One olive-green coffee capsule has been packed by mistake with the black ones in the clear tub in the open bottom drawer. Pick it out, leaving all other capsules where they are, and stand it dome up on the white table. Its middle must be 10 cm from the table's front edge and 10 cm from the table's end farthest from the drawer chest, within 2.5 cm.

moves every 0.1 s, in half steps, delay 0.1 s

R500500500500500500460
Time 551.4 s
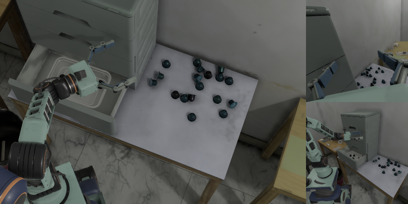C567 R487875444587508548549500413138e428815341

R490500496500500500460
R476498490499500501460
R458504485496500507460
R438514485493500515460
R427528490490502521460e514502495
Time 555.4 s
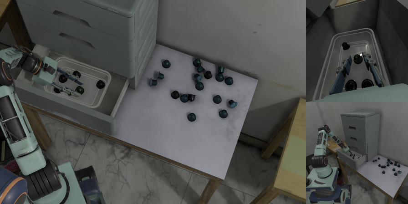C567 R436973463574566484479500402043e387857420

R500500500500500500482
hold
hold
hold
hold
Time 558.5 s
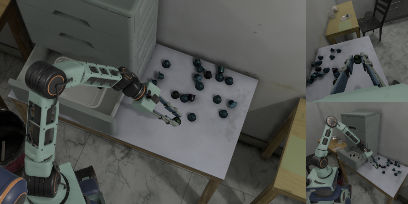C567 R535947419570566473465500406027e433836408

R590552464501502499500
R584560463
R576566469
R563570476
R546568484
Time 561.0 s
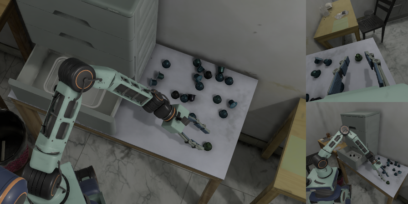C567 R559966408570565472463500407061e449856421

R466442513
R477460508
R490482504
hold
R500500500
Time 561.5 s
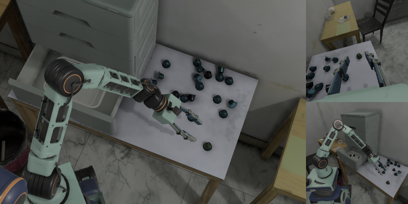C567 R551952411570566472463500407061e443843413

hold
hold
hold
hold
hold
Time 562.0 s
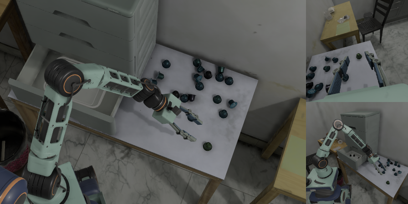C567 R551952411570565472463500407061e443843413

hold
hold
hold
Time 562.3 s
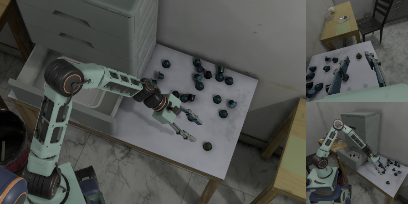C567 R551952411570565472463500407061e443843413

hold
hold
hold
hold
hold
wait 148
done
